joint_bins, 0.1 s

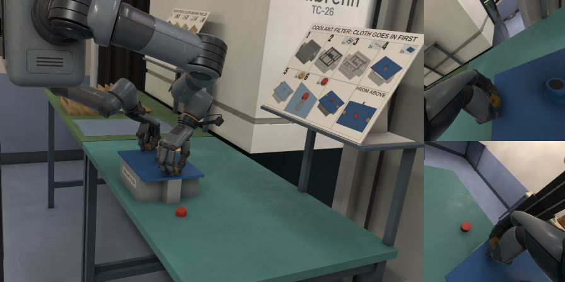R joints 72 28 -93 90 105 -90 -130, 413 -50 904, 1 -1 -100, -92 -40 0, 19, tips 17 28 123, 25 62 124, 6 66 125, -14 59 121. L joints -1 49 -52 126 -11 -82 89, 410 189 902, 0 0 -100, -91 -40 0, 21, tips 17 -28 123, 25 -65 124, 6 -65 124, -14 -61 121. Torso joints 786. Base. Camera -104 -1200 1366, 46 84 -28, 89 -45 10

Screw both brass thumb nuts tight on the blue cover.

122 139 134 133 134 144 155 12 128 128 128 128 128 128 128 128 128 128 128 128 131 147 126 130 139 165 102 16 128 125 126 128 129 127 128 129 127 128 128 128 128 128 128 128
